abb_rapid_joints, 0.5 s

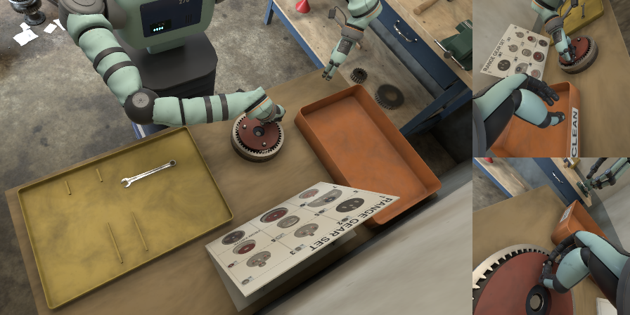R joints 87 13 -68 72 103 -65 2, 467 176 54, 0 0 -100, 5 100 0, 3, tips 15 26 90, 15 48 91, 6 36 57. L joints 53 112 -49 110 149 -59 -29, 430 387 168, 1 0 -100, -64 77 0, 20, tips 12 -23 104, 20 -55 106, 6 -56 105. Torso joints 226. Base. Camera 828 -257 890, -32 29 -90, 47 88 12
T_ROB_R: MoveAbsJ [87.0,13.3,-68.0,72.3,103.5,-64.9,2.0], vmax, fine, tool0;
T_ROB_R: g_MoveTo 3.3;
T_ROB_R: Set_thumb [14.7,26.4,90.3];
T_ROB_R: Set_index [15.4,48.3,91.3];
T_ROB_R: Set_middle [5.5,36.4,57.1];
T_ROB_L: MoveAbsJ [53.3,111.9,-49.5,109.8,148.9,-58.7,-29.1], vmax, fine, tool0;
T_ROB_L: g_MoveTo 20.2;
T_ROB_L: Set_thumb [12.5,-22.8,104.3];
T_ROB_L: Set_index [20.1,-55.5,105.6];
T_ROB_L: Set_middle [5.7,-55.9,105.1];
Set_torso [226.2];
Set_base [0.0,0.0,0.0];

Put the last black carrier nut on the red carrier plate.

T_ROB_R: MoveAbsJ [95.7,12.8,-80.4,85.7,74.2,-78.3,90.9], vmax, fine, tool0;
T_ROB_R: g_MoveTo 0.2;
T_ROB_R: Set_thumb [15.3,33.3,88.1];
T_ROB_R: Set_index [16.3,42.6,88.5];
T_ROB_R: Set_middle [5.5,36.9,54.0];
T_ROB_L: Set_thumb [12.7,-23.6,104.4];
T_ROB_L: Set_index [19.9,-55.7,105.6];
T_ROB_L: Set_middle [5.7,-55.9,105.0];
